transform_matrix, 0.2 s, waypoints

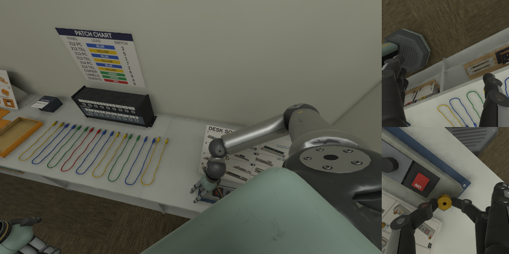R 286 -234 76, 2 3 -100, 2 100 3, 18, tips 0 -20 144, 23 86 142, 0 16 146, -23 79 145. L 401 382 210, -1 -1 -100, 96 26 -1, 126, tips 0 76 145, 23 -74 147, 0 -74 147, -23 -74 147. Base. Head -30 50. Camera 121 -38 839, 56 -32 -77, -50 -87 0
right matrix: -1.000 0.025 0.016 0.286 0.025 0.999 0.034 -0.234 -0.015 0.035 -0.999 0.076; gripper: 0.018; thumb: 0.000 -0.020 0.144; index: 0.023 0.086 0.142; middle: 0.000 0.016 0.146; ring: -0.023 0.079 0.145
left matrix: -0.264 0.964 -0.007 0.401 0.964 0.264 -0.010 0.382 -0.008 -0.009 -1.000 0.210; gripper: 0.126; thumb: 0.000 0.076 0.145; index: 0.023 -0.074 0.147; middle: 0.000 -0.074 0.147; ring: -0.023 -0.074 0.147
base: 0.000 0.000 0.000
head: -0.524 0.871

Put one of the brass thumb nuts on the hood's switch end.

right matrix: -1.000 0.025 0.017 0.286 0.025 0.999 0.036 -0.233 -0.016 0.036 -0.999 0.073; gripper: 0.003; thumb: 0.000 0.000 0.135; index: 0.023 0.089 0.139; middle: 0.000 -0.014 0.131
left matrix: -0.264 0.964 -0.007 0.401 0.964 0.264 -0.011 0.382 -0.008 -0.010 -1.000 0.210
